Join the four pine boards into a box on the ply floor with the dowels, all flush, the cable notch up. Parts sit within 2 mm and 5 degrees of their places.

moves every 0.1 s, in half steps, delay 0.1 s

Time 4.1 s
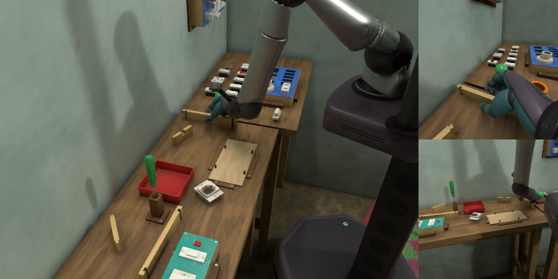C537 R498662502438574525523487596031t515524624i521570626m504570625r488570622l473572609e548544446

hold
hold
Rt500505500i500494500m500495500r500494500l500495500
hold
Rt500505500i500494500m500495500r500494500l500495500
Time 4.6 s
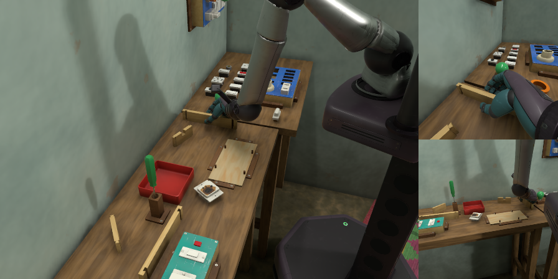C537 R498663502438574525523487596026t515526624i521567626m504568625r488567622l473570609e548545446

Rt500505500i500494500m500495500r500494500l500495500
Rt500504500i500494500m500495500r500494500l500495500
Rt500504500i500493500m500495500r500494500l500495500
Rt500505500i500493500m500495500r500494500l500495500
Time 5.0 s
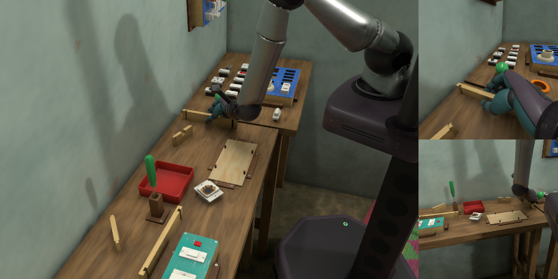C537 R498663502438574525523487596014t515532624i521560626m504561625r488559622l473563609e548545446

Rt500505500m500495500r500494500l500495500
Rt500500499i500499499m500495500r500494500l500495500
Rm500495500l500495500
Rt500500499m500495500r500499499l500495500
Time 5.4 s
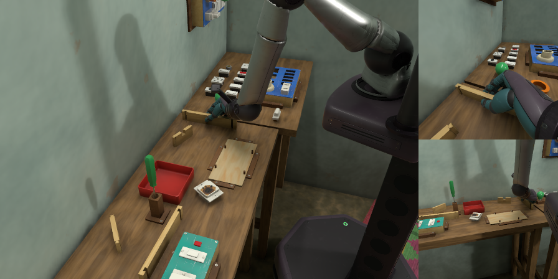C537 R498663502438574525523487596010t515532625i521557626m504556625r487553622l472557609e548545446

Rt500507499i500495499m500500499r500498499l500495500
Rt501516496i499491497m500499498r500498499
Rt501523493i499488496m500497498
R504498499t501523492i499487495m500495498r501497499
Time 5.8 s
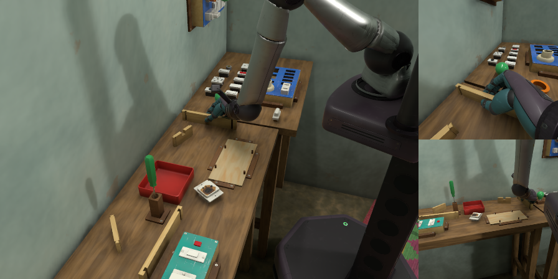C537 R498663502438574525523487596007t516533625i521556626m504555625r487551622l472551609e548545446

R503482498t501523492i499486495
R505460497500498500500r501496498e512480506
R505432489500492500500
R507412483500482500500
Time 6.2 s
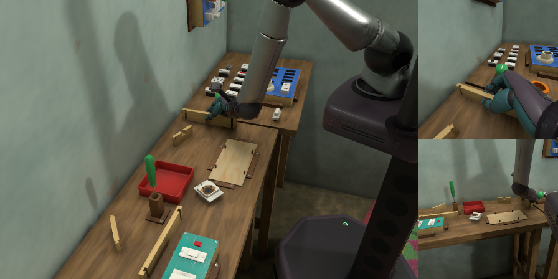C537 R498659502438574524522487597006t516534625i521557626m504554625r488551622l472551609e551540446

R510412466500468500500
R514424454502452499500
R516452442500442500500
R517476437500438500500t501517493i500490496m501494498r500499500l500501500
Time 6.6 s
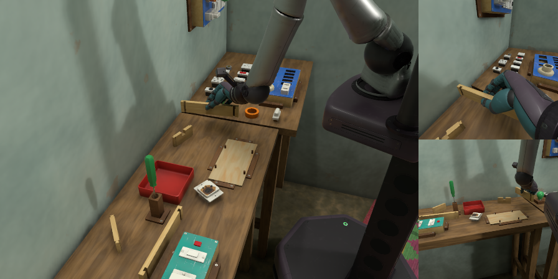C537 R499645496434575512504487599000t515543622i520552625m504552624r488549620l472551609e562528447

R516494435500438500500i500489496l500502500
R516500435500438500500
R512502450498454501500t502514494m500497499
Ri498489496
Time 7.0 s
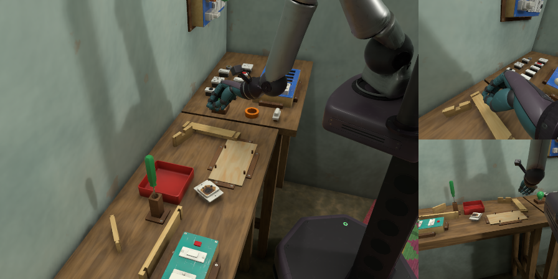C537 R501644486434575490470486594000t515544622i522551625m504550624r488549621l472553609e564525452

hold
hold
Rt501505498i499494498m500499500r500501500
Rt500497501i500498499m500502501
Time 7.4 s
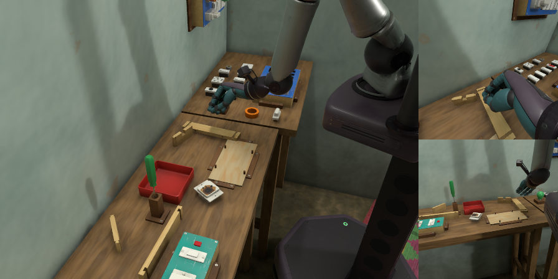C537 R501644483435574484463487592000t515544622i521551626m504549624r488549621l472553609e564525453

R504500499503498500500t500496501i500499500m500503501r500502501l500501500
R507500500509490499500t499489502i501510502m500512502r499510502l498510502
R512502499517480500500t500478502i501525502m500524502r499521502l498522502
R515504497527466503500t500473501i499527501m500527501r500530500l500525500
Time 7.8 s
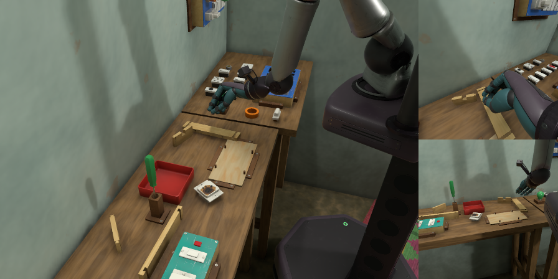C537 R502644483436575484460485591007t515535624i522556627m504557626r487556622l471559611e564525454

R519506496533454506500t500479499i499522498m500517499l501518499
R523506494539442510500t500490499m500511498l502510498
R524508493539432510500m500505499r500505499l501506499
R524508493533424506500l501504499e457544554
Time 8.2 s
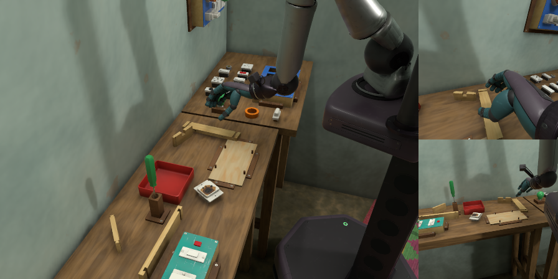C537 R504644483438576483440467573055t515511624i521582626m504581625r488582622l472582610e558530457

R524508496526420502500r500501500e468534559
R524506496522416497500e476528560
R523506498521416495500e481526557
R522506497522414497500e480526551
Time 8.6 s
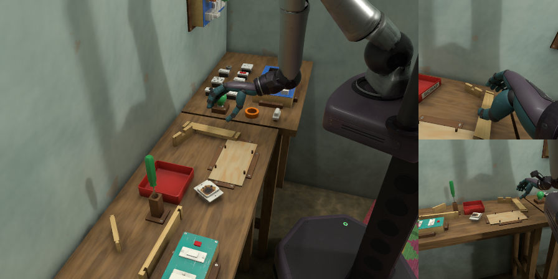C537 R507645482448580469416458534057t515511624i521583626m504583625r487584622l472585609e555533464

R523506498523416498500e478532542
R522508497523414501500e474536536
R522508497523416501500e473538524
R521506495527416496500e474534508
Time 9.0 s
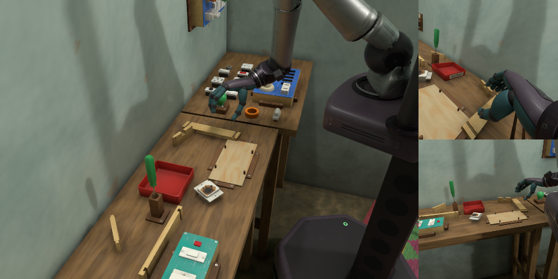C537 R511646481463584460410457492057t515511624i521583626m504583625r487584622l472585609e553536468

R518506495530418491500e477528492
R516504491534420489500e480524478
R516504491535424488500
R516504491536430489500
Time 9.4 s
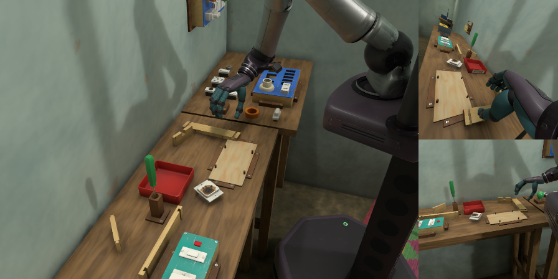C537 R514647480488592463426467442057t515511624i521583626m504583625r487584622l472585609e551538464

R513504491536438492500
R511508492533446494500
R510510493527456496500
R508518494520468498500
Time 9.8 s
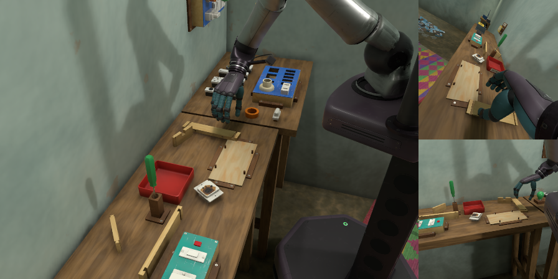C537 R517648480502598480450484415057t515511624i521583626m504583625r487584622l472585609e552537457

R507522495513480498500
R505524497507488500500
R503524498
R503518498
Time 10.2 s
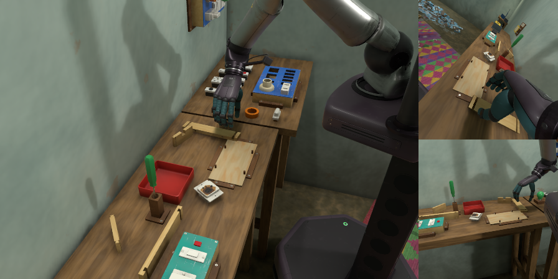C537 R517652480505599488460491409057t515511624i521583626m504583625r487584622l472585609e550539455

hold
hold
R503502500
hold
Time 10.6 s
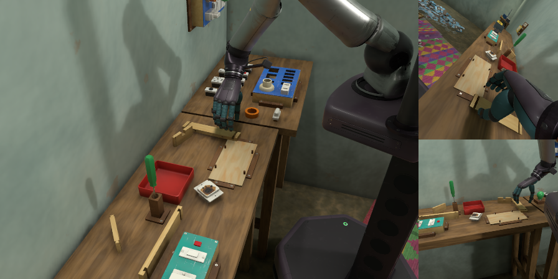C537 R517654480505599488461491408057t515511624i521583626m504583625r487584622l472585609e550540455

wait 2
R504518499502502499500
R506536501503504498500
R507550503502504496500
R507552503
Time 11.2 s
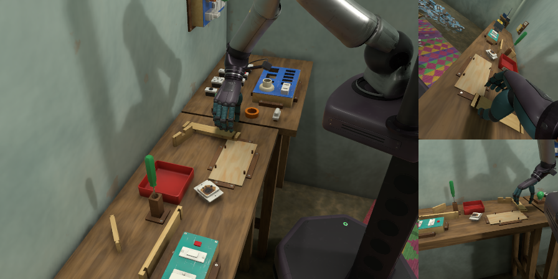C537 R518657480506599489460492409057t515511624i521583626m504583625r487584622l472585609e548543455

R504546502502502499500
R503534500e472548515
R503522498
hold
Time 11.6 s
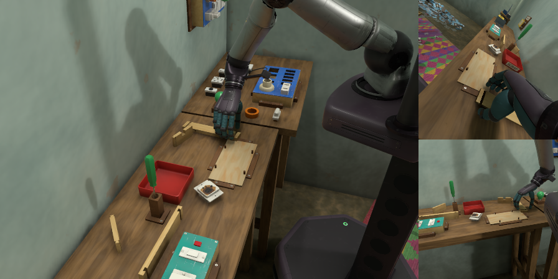C537 R518664480507599489459493409057t515511624i521583626m504583625r487584622l472585609e545547456

hold
hold
R503502500
hold
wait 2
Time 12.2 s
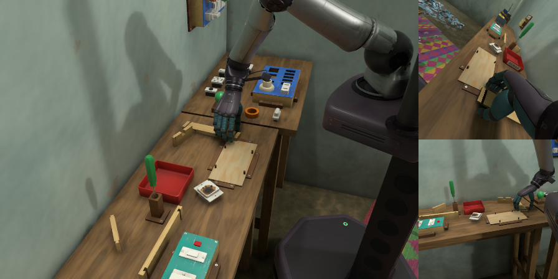C537 R518665480507599489459493409057t515511624i521583626m504583625r487584622l472585609e545548456

Re493510532
Re504492561
Re513478588
Re521474603
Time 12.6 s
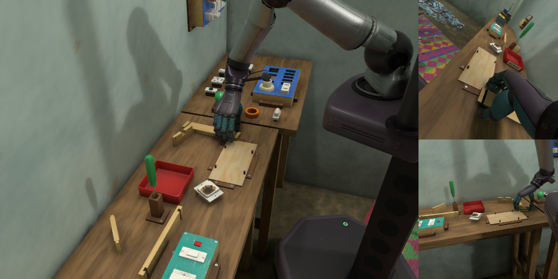C537 R518665480507599489459493409057t515511624i521583626m504583625r487584622l472585609e546545461

Re524478608
Re527484608
Re529490607
Re530498606
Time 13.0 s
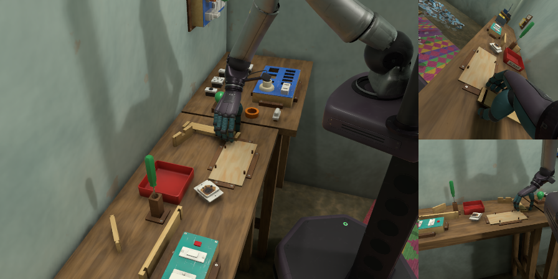C537 R518665480507599489459493409057t515511624i521583626m504583625r487584622l472585609e553538477

Re531506603
Re531512600
Re531518596
Re531522593
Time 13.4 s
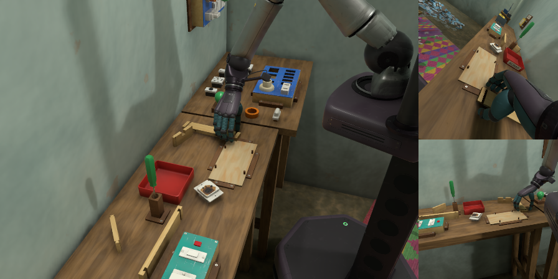C537 R518665480507599490459493409057t515511624i521583626m504583625r487584622l472585609e560536492

R502500499t500505500i500495500m500495500r500495500l500495500e526528582
R502504499e511530558
R502508499t500505500i500495500m500495500r500495500l500496500
Rt500504500i500495500m500495500r500495500l500496500
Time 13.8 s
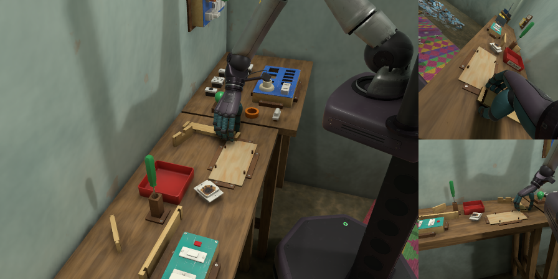C537 R518665480507599489459493409048t515515624i521579626m504578625r488579622l472580609e565537501

Rt500504500i500495500m500495500r500495500l500496500
Rt500504500i500495500m500495500r500495500l500496500
Rt500504500i500494500m500495500r500495500l500496500
Rt500504500i500494500m500495500r500494500l500496500
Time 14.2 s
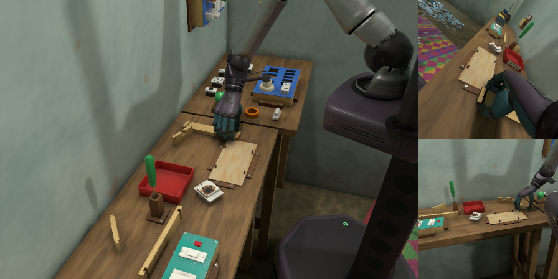C537 R518665480507599489459493409038t515519624i521572626m504574625r488573622l472575609e565537502

R503496498t500499500i500497500m500495500r500499500l500495500
R503476498i500500499m500495500l500495500
R504448492504500502500t500503500i500497500m500501500r500498499l500494500
R506418484509498506500t501514498i500493499m500500499
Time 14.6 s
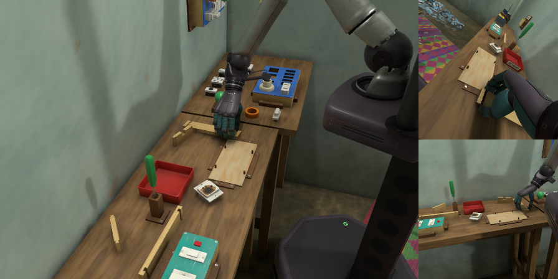C537 R518662480507599490459493409038t515517625i521570625m504571626r487571622l472569609e567534500

R510400469518494512500t502521496i499489498m500497499r500497499
R515404448532490521500t502523494i499487496m500494498e557420428
R520424427544486528500m500493498r500498500
R525456414551486535500i500485496m500493498l500499500
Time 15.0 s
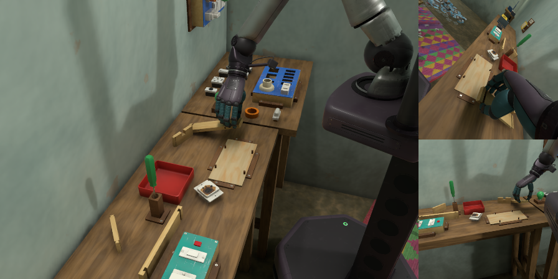C537 R519648474497600505463504407033t515523624i521571626m504570625r488568621l472567609e578519488

R527480406555486537500t501520495i500484496
R529496402557488536500m500495499r500498500
R531502398559492535500
R530506393557496533500e480498441
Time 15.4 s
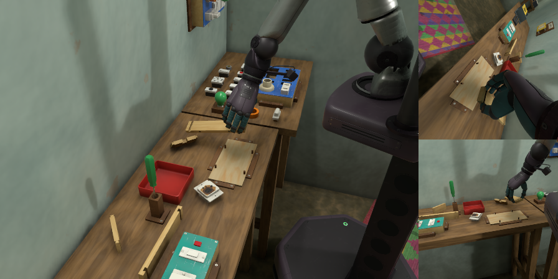C537 R522645460477591534467526409033t514523624i522570626m504570625r488566621l472566609e585512476

R530506393558498530500e464506413
R527506396554502525500t504520495m500494498r500498500
R526504398553504519500
R525504397552508512500
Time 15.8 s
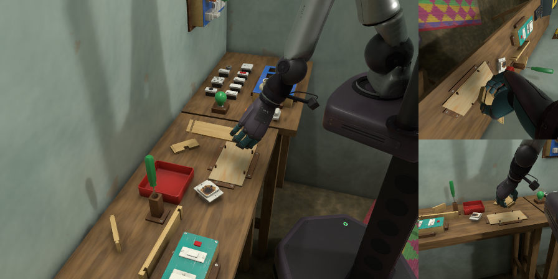C537 R526645444465572560461547421032t514523624i522570626m504570625r488564621l472566609e581513460

R526506384558512506500
R529508374561516496500i498484496r500499500
R533510369563518485500
R535510373560520475500
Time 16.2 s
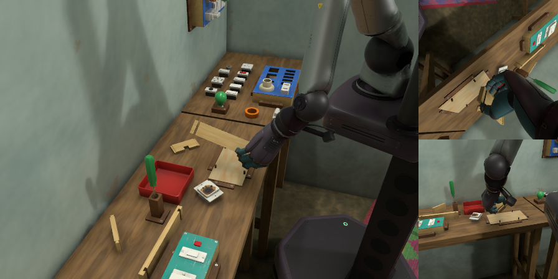C537 R529645426470549582455569443032t515522624i521570626m503570625r488563621l472566609e571522439

R534508381556518465500
R530508389555516459500e438614414
R525508397551514454500r500499500
R522516406547512452500
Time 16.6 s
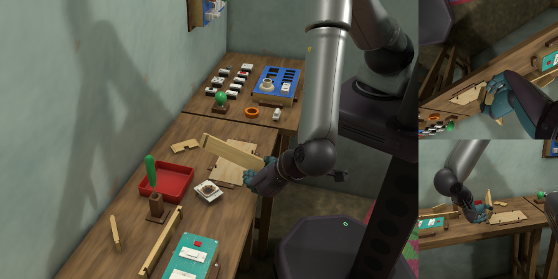C537 R534645408486525596468591472032t515522624i521570626m503569625r488563621l472566609e562540421

R520528417543510453500
R518544431536506458500
R515558445529504465500
R511562460520502473500
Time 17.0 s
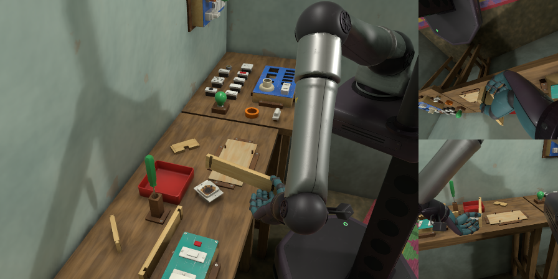C537 R536649397494508600489599492032t515522624i521570626m503569625r488562621l472566609e558556410

R509554474515502482500
R507542485508500490500
R503534493
R502526496
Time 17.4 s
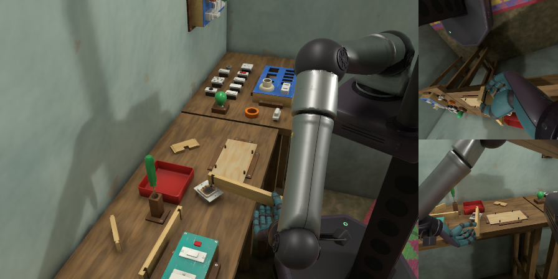C537 R537658393495500600500600500032t515522624i521570626m503569625r488562621l472566609e558573403

R502518499
hold
hold
R502502499t500520495m501496499r500499500
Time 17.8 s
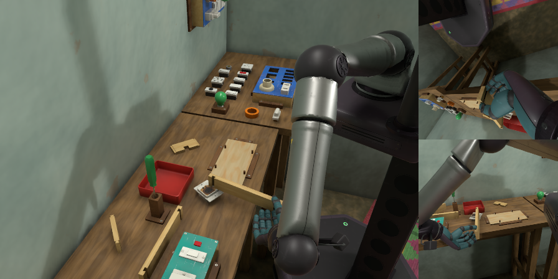C537 R537660393495500600500600500032t516522624i520570626m504569625r488562621l472566609e558574402

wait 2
R502500496499496498500
R500498493499490498500
R499496488496484498500
R500496486494480499500
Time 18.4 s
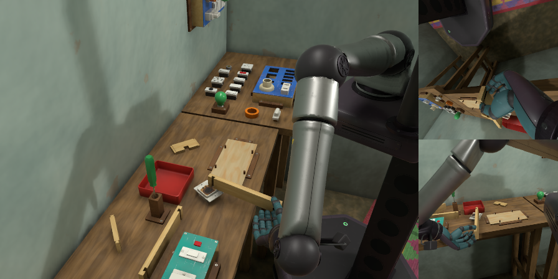C537 R537659392490501600500600499032t516522624i520570626m504569625r488561621l472566609e559574402

R499494484493476497500
R500494483493474497500
R499494481493472497500
R499494481493472497500t499520495r500501500
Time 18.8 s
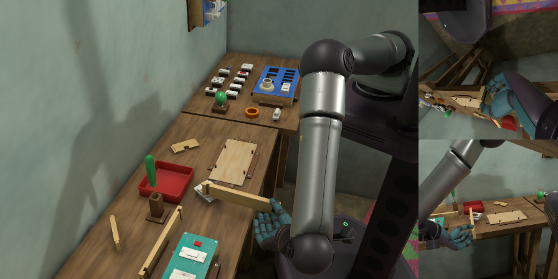C537 R536658389477505597502600496032t516522624i520570626m504569625r488561621l472566609e561570401

R499494481493470497500e494472516
R497494482493472497500
R497502482494474499500
R498514487494478499500t505520495r500499500
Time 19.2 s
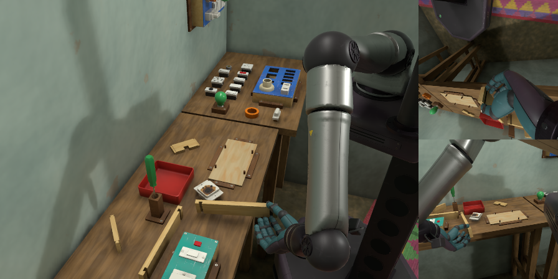C537 R535658387463508593504600493032t512523624i521570626m504570625r488562621l472566609e562568401

R500524490
R501530494497492500500
R502532499
R502530499t501518496i500485496m500496499r500501500
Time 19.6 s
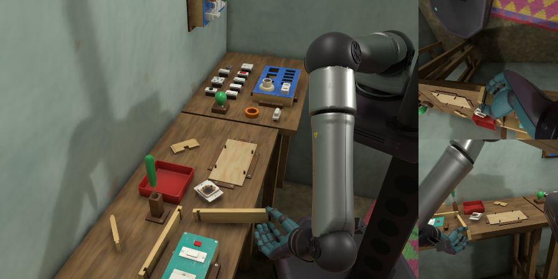C537 R534662385456510589505599491032t516522624i520570626m504569625r488561621l472566609e562568400

R502524499t500520495i500484495
R502518499
Ri500484496
Rr500499500
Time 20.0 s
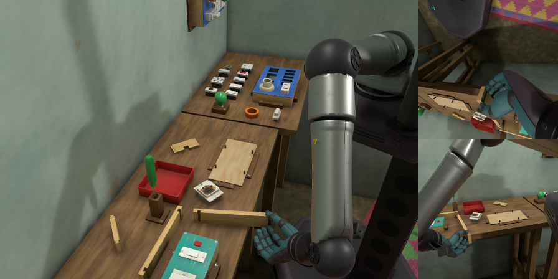C537 R534665385456510589505599491032t517522624i521570626m504569625r488562621l472566609e562571399

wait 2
Rt499515497i500487497m500498499
Rt499505499i500496499m500499500
Rt500499500i500501500m500501500r500502500l500501500
Rt500497500i500503500m500504500r500504500l500504500
Rt500495500i500505500m500506500r500506500l500506500
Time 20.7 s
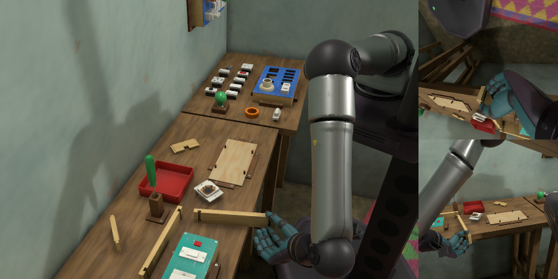C537 R534665385456510589505599491036t517520624i521573626m504570625r488563621l472567609e562571399

Rt499487500i500513499m500513500r500516501l500516500
Rt499491500i500510499
Rt499495500i500505500r500512500l501509500
Rr500507500l501505500
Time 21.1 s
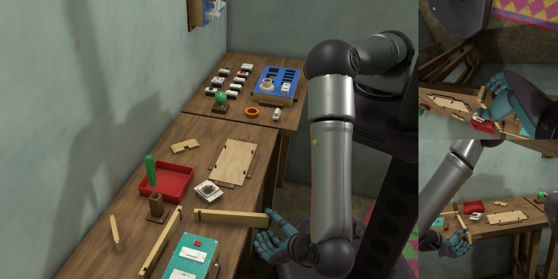C537 R534665385456510589505599491058t516510624i521584625m504582625r488579622l472583610e562571399

hold
R503502498
R510500483r500501500
R519498467
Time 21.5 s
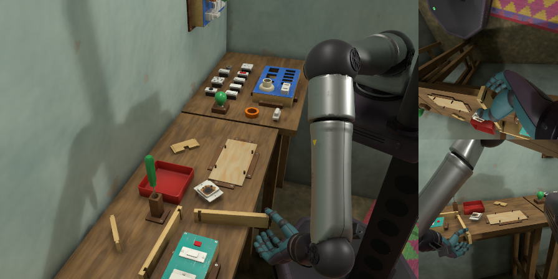C537 R534665385456510589505599491058t515510624i521583626m504583625r487583622l473586610e562571399

R528496449
R532494441
R526496453
hold
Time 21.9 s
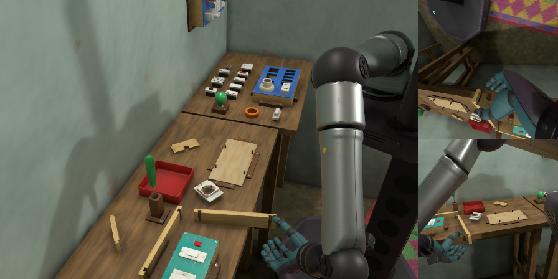C537 R538664377456511589505599491058t515510624i521583626m504583625r487583622l473586610e565573396

hold
hold
hold
R500480497t500506500i500495500m500494500r500494500l500496500
R498456497497500502500t500512500i500489500m500488500r500488500l500490500
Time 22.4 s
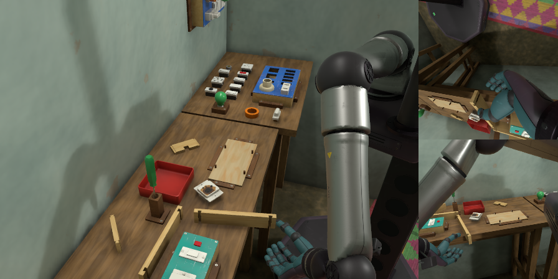C537 R539664375456510589505599491057t515510624i521583626m504583625r487583622l473585610e567574394

R488424496492498506500t500512500i500489500m500488500r500488500l500490499e480428538
R475404496485496510500t500503500i500498500m500499500r500495500e479406554
R443404491468492520500t500510498i500495499m500498499r500498500l500496500e476390570
R413418488449486528500t500500499i500497500m500499500e476382588
